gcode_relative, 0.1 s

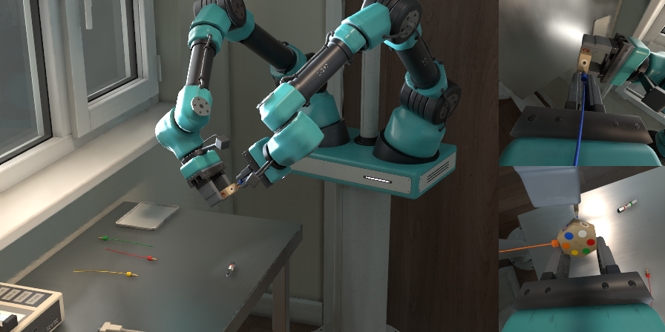R 702 -9 895, -1 64 -77, 99 10 7, 45. L 685 54 946, 0 -76 -65, 5 -65 76, 8. Camera 2128 1088 1611, -77 -55 -34, -57 82 -2

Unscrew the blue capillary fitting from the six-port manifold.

T1 G91 G1 X-2.3 Y0.0 Z-0.1 A-0.2 B3.7 C-4.4 S34.6
T2 G91 G1 X0.0 Y0.0 Z0.0 A0.0 B0.0 C0.0 S0.1
